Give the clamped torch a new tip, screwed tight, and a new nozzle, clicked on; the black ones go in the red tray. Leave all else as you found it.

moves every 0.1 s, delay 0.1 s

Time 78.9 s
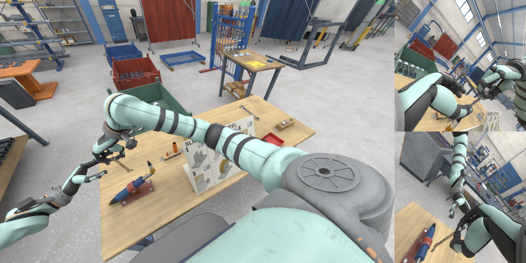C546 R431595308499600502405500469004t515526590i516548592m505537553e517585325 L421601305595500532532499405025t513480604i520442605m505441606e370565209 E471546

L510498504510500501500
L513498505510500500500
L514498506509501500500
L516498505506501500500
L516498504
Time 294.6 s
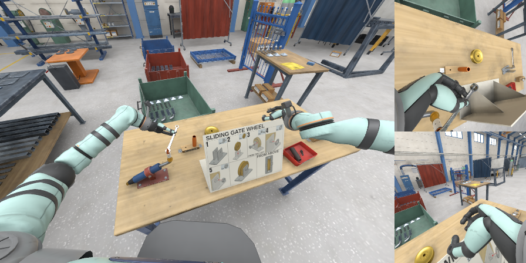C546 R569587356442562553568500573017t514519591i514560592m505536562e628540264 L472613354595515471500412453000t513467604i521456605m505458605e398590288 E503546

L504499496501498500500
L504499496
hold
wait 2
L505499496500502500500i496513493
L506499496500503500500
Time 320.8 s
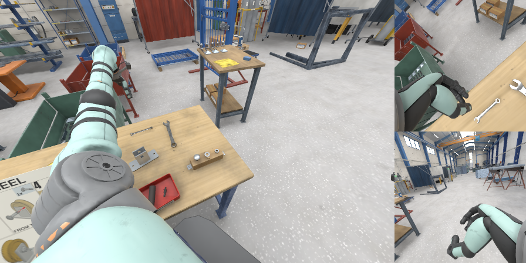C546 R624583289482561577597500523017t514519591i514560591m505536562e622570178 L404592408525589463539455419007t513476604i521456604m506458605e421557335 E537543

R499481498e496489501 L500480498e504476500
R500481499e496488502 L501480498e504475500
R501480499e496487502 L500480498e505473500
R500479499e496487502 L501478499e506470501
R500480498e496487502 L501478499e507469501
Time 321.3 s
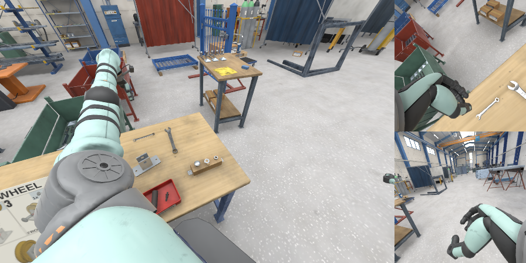C544 R627584292482561577597500522017t514519591i514560592m505536562e622575181 L406594411525589463538455419007t513476604i521456604m506458605e425555339 E537543

R501481498e497487502 L500479499e508466502
R501483499e497488502 L500481498e507468501
R500482499e497488502 L500479497e504471500
R500480499e496488502 L500478497e502475499
R500480498e496488503 L500477497501500500500e500478499
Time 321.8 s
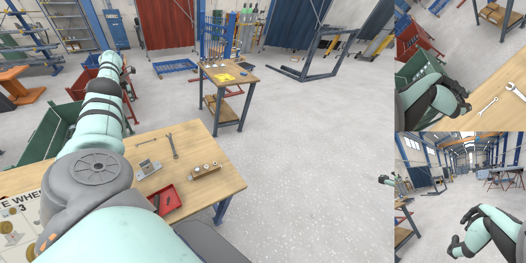C543 R628585294482561577597500522017t514519591i514560592m505536562e622579184 L408594413525589463538455419007t513476604i521456604m506458605e430548341 E537543

R500481498e496489503 L500477498e499479499
R500484498499500500500e495492503 L500481498e499482499
R500488499e494495503 L500487498e499486499
Re496501502 L500493498
hold
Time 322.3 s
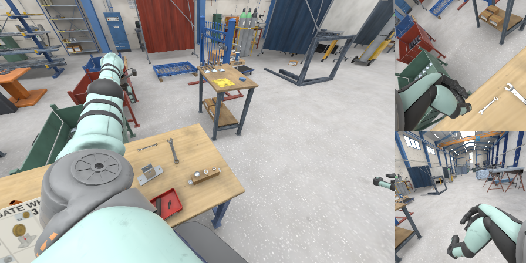C543 R629588296482562576597500523017t514519591i514560591m505536562e620585186 L408596414525590463538456419007t513476604i521456604m506458605e431548342 E537543

L501499498
hold
hold
hold
B497503503
B489509508
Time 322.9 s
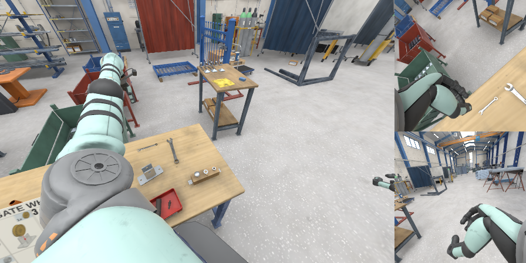C543 R629588295482562576597500522017t514519591i514560592m505536562e620585186 L408596414525590463538456419007t513476604i521456604m506458605e430548341 E537543

B479516515
B469522522
B462528528
B456533532
L497499497 B451535535
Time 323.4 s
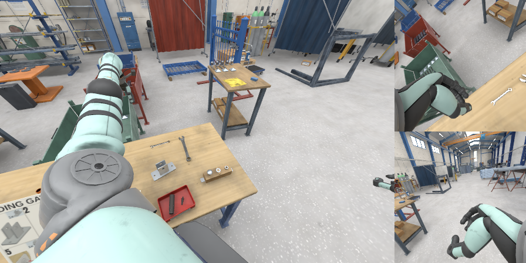C543 R628588295482562576597501523017t514519591i514560591m505536562e617584184 L407595413524590463539456419007t513476604i521456604m506458605e427547340 E537543

R500498500 B450536536
B451536536
B454534534
B458530531
B465525526
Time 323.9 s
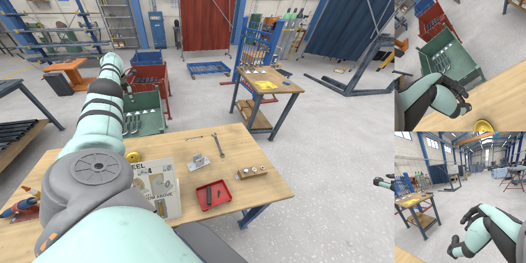C543 R630587295482562576597500522017t514519591i514560592m505536562e621584186 L409596414525590463538456419007t513476604i521456604m506458605e432547341 E537543

B474520520
L505497498500500500500 B483513513
B492506506
B496505504
B491512509
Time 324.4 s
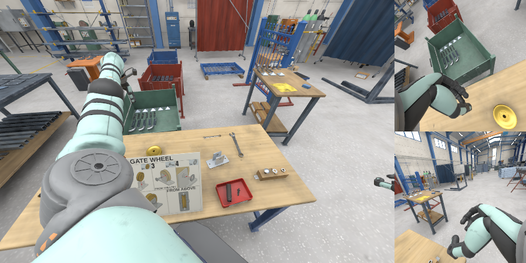C543 R631587295483562577597500522017t514519591i514560591m505536562e623584186 L410596414526589463538456419007t513476604i521456604m506458605e434547342 E537543

B483523516
B476532523
B469539529
B464544533
B462547535
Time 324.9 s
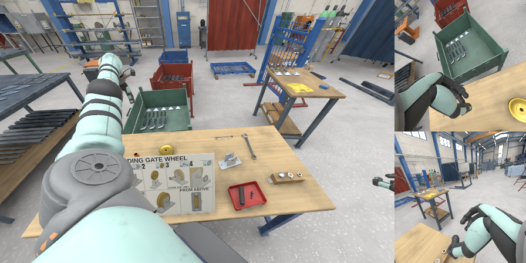C543 R627588295482562576597501523017t514519591i514560592m505536562e617584185 L406595413525590463538456419007t513476604i521456604m506458605e426548340 E537543

B462548536
B463547536
B465544534
B469539529
B474532524
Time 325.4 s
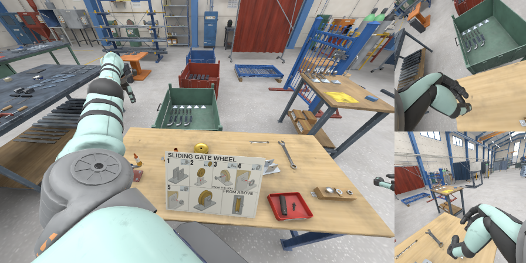C543 R630588295482562576597500522017t514519591i514560592m505536562e621584185 L409596414525589463538456419007t513476604i521456604m506458605e431547341 E537543

B481524519
B488515512
hold
hold
hold
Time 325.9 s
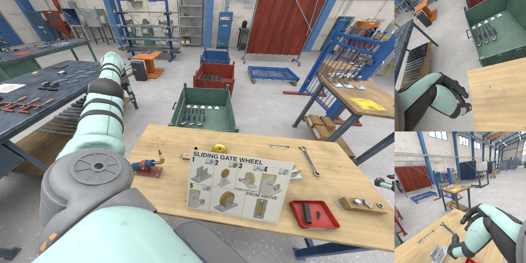C543 R631587295483562576597500522017t514519591i514560592m505536562e623584185 L410596414526589463538456419007t513476604i521456604m506458605e434547342 E537543

hold
hold
hold
hold
hold
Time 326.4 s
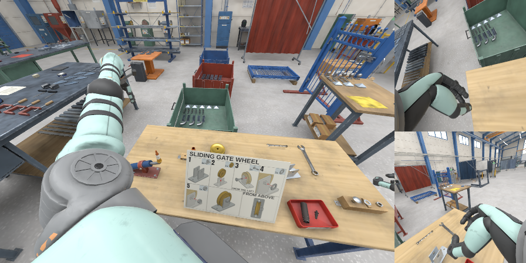C543 R629588295482562576597501523017t514519591i514560592m505536562e619584186 L408596413525590463538456419007t513476604i521456604m506458605e430548341 E537543

hold
hold
L507500497501504499500t499497500i499492501m499489500e489530494
L510504494502510498500t499503500i500486501m500484500e481546491
L512508490502514498500t499509500i500482500m499480500
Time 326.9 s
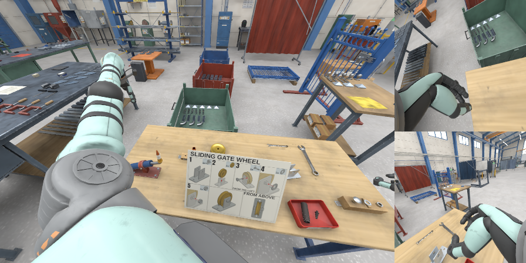C543 R629588295482562576597501522017t514519591i514560592m505536562e619584186 L410596414525590463536456418008t513476604i520454605m506456605e428553341 E537543

L518509489502518496500t500513500i500483500m500483500
L523511487503522495500
L528512486504525495500
L530513486504526495500
L530513486504526495500
